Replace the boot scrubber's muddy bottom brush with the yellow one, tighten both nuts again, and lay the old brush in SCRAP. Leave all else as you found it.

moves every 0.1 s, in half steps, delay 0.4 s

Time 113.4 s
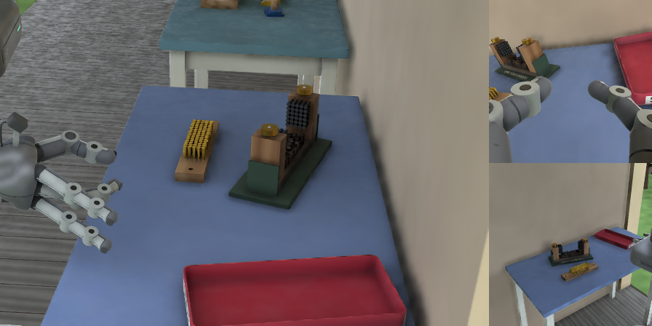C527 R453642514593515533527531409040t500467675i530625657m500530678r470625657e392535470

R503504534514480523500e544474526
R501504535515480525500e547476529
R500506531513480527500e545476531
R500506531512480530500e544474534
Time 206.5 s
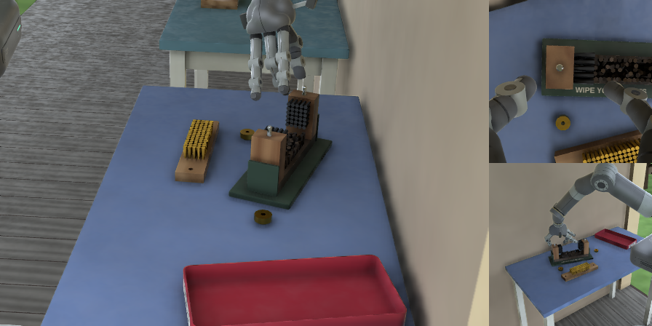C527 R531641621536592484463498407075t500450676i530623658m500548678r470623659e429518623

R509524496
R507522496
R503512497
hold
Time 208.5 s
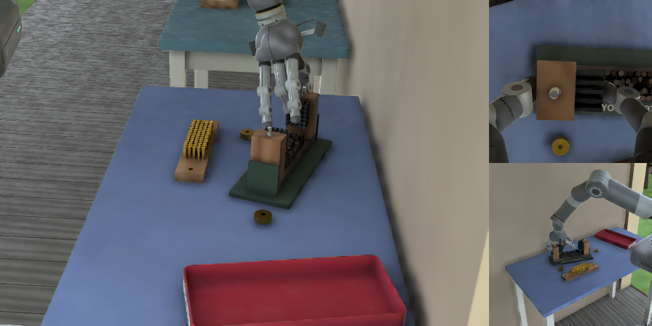C527 R536653618536592484464498407059t500457676i530613667m500539678r470614665e436526623

R499426498r500492504
R499426498i500498501
R501428502i500499501r500496502
R504438515i500499500r500497501
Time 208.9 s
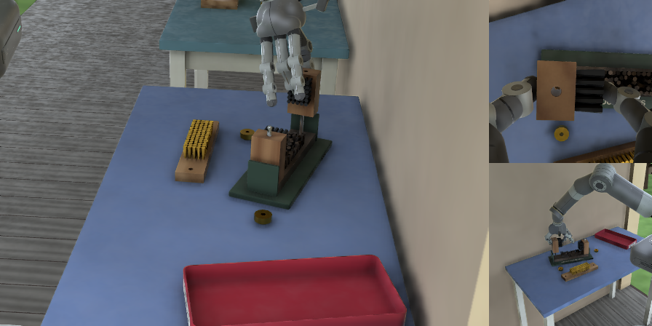C527 R536639619536592484464498407059t500457676i530606671m500539678r470604672e432519621

R509456533
R517488556i500501499r500498501
R522518577i500498501
R525540587i500496502
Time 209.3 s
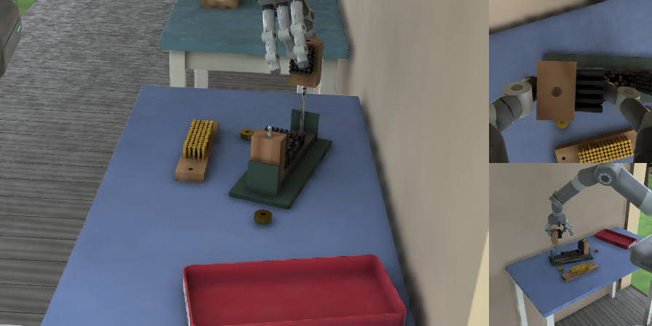C527 R536623619536592484464498407059t500457676i530603673m500539678r470597675e427511617

R524552585
R523558579
R522562575
R521568571i500498500
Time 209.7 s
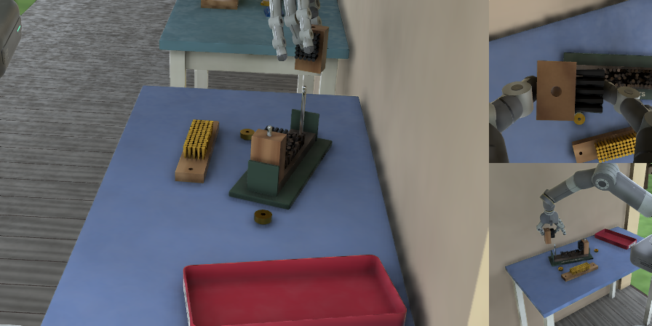C527 R540622633535592484464497407059t500457676i530601674m500539678r470595676e428516621

R520574567
R518578559i500498501
R515580550
R511570534
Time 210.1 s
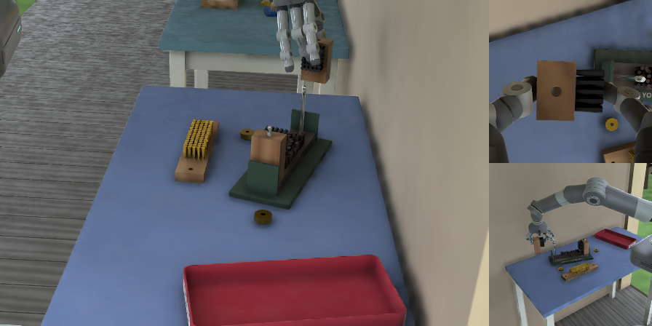C527 R545636650535592483464497407059t500457676i530598675m500539678r470595676e434533629

R507558517
R505542505
R502530501
R500516500
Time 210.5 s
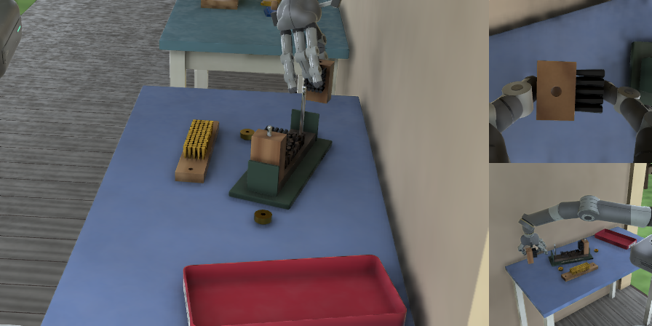C527 R548653663535592483464497407059t500457676i530595676m500539678r470595676e440554632

hold
hold
hold
hold
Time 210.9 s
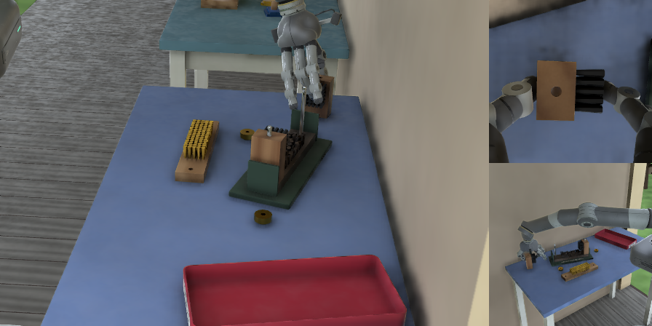C527 R549662664536592483464497407059t500457676i530595677m500539678r470595676e443563632

R500500500500498500500t500511498m500484497
Rt500501500m500499500
Rt500498500m500501500
Rt500497500m500502500
Rt500496500m500503500
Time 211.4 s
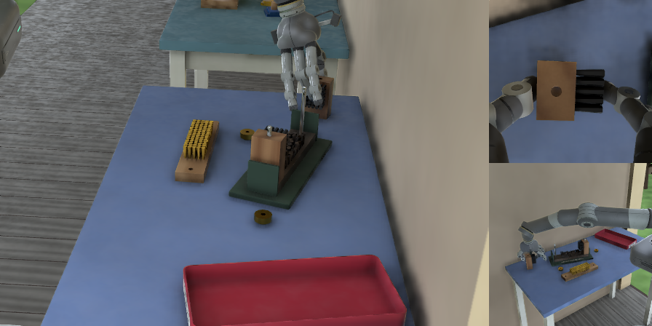C527 R549662664536592484464498407059t500457676i530595677m500540678r470595676e443563632

R498494501t500493500i500508496m500507500r500509496
R489468505i500517491m500506500r500517491
R477438506t500496500i500518489r500522486
R467426492i500515490r500519487
R462434466i500512491r500513490
